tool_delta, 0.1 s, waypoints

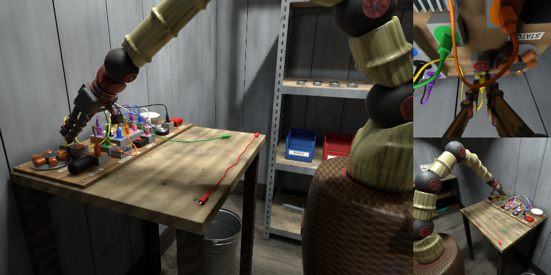R -389 235 756, -67 70 26, -39 -2 -92, 11. Base. Camera 310, 0 31 95, 100 0 0

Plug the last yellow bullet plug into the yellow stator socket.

R512499510500500500490 B500500500
